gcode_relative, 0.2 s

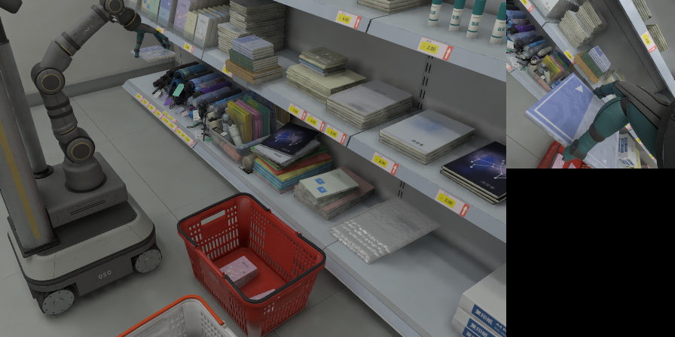R 379 -13 809, 4 -7 -100, 100 -1 4, 81, tips 12 -18 100, 18 95 102, 4 95 103. Base. Camera -243 -1502 1378, 48 68 -56, 82 -58 0

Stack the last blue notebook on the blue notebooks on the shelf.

G91 G1 X-0.2 Y0.0 Z0.1
M100 (base) 18.1 2.0 0.0
